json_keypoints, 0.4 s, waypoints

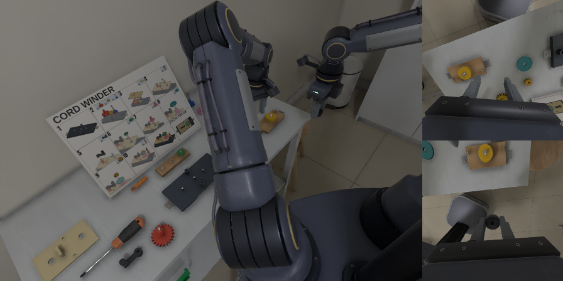R 443 -139 143, -1 0 -100, 56 -83 -1, 31. L 542 36 100, 0 0 -100, -20 98 0, 52. Base. Camera -92 274 696, 67 -8 -74, -20 -98 -8
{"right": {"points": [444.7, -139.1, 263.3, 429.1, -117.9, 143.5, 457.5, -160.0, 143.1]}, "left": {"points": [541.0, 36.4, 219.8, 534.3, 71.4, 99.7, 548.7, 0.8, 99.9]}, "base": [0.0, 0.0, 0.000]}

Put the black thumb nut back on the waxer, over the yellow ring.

{"right": {"points": [528.1, -77.5, 262.5, 521.6, -68.7, 142.5, 534.2, -85.1, 142.4]}, "left": {"points": [508.3, 124.3, 229.6, 501.3, 159.6, 109.6, 515.7, 89.0, 109.6]}, "base": [-0.1, -0.1, 0.000]}
